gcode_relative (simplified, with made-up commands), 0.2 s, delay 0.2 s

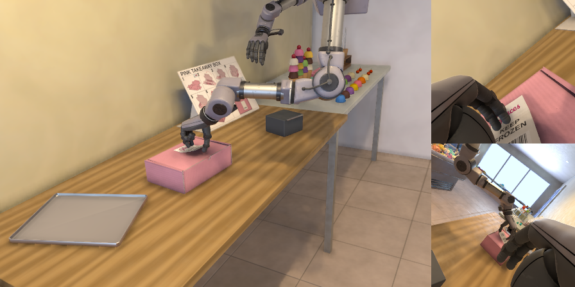R 290 -239 1063, 6 34 -94, 16 93 34, 52, tips 15 13 125, 24 80 126, 5 80 125, -14 81 122, -35 81 109. L 477 318 883, 14 -8 -99, -87 46 -16, 45, tips 15 -12 123, 23 -72 125, 5 -72 125, -11 -40 65, -27 -38 59. Base. Camera 164 1536 1387, 18 -91 -37, -98 -17 -6

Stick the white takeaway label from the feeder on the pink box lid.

T2 G91 G1 X0.2 Y-0.4 Z-3.0 A2.6 B5.0 C0.0 S41.6
T2 M100 (thumb) -0.6 -3.2 0.5
